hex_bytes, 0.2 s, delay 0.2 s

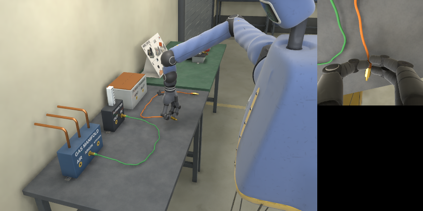R 41 848 1410, -1 100 0, 61 0 79, 0, tips 0 -14 158, 15 6 159, -15 12 160. Base. Camera 900, -2 48 88, 100 3 0

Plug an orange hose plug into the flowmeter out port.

8476AF7AB7FC801C25FFF800800800800800800800800800800800800
